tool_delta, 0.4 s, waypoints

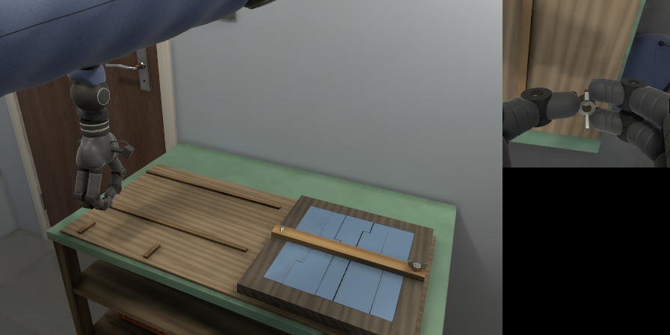R -337 553 851, -1 100 -4, -30 -4 -95, 7, tips 0 -17 158, 15 11 159, -15 14 160. Base. Camera 648, 1 47 88, 100 -1 0

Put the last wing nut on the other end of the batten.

R594479497500500500493t500503499i500499500m500495498 B500500500
